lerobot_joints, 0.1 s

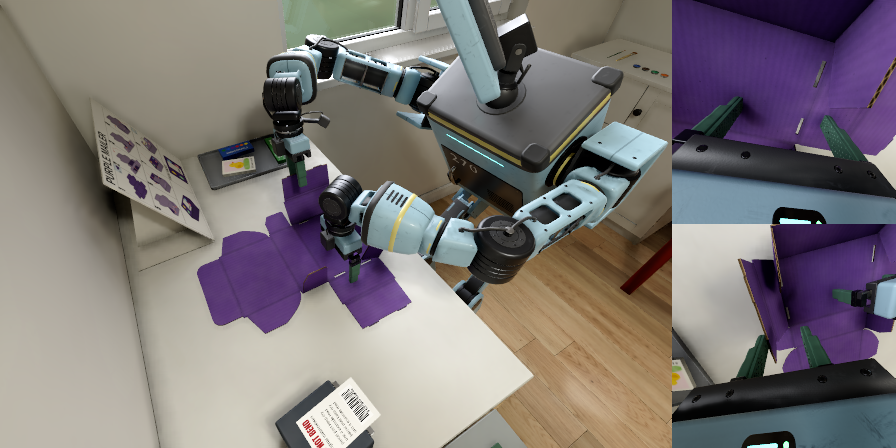R joints 147 46 -101 94 111 -88 54, 547 -238 959, 2 14 -99, 12 98 14, 46. L joints 122 2 -87 69 -93 92 -119, 562 -35 835, 1 0 -100, 11 99 0, 109. Torso joints 303. Base. Camera 872 386 1512, -40 -56 -72, -81 59 -1
{"right_j1.pos": 146.6, "right_j2.pos": 46.0, "right_j3.pos": -100.8, "right_j4.pos": 93.7, "right_j5.pos": 111.0, "right_j6.pos": -88.3, "right_j7.pos": 53.8, "right_grip.pos": 42, "left_j1.pos": 122.2, "left_j2.pos": 2.3, "left_j3.pos": -86.8, "left_j4.pos": 69.2, "left_j5.pos": -92.8, "left_j6.pos": 92.3, "left_j7.pos": -119.4, "left_grip.pos": 99, "t1.pos": 303.4, "forward.pos": 0.0, "left.pos": 0.0, "turn_left.pos": 0.0}

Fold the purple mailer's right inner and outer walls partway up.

{"right_j1.pos": 145.5, "right_j2.pos": 42.0, "right_j3.pos": -103.2, "right_j4.pos": 81.3, "right_j5.pos": 109.5, "right_j6.pos": -90.1, "right_j7.pos": 45.0, "right_grip.pos": 42, "left_j1.pos": 121.5, "left_j2.pos": 2.0, "left_j3.pos": -87.4, "left_j4.pos": 68.8, "left_j5.pos": -93.1, "left_j6.pos": 91.9, "left_j7.pos": -119.6, "left_grip.pos": 100, "t1.pos": 303.2, "forward.pos": 0.0, "left.pos": -0.1, "turn_left.pos": 0.0}
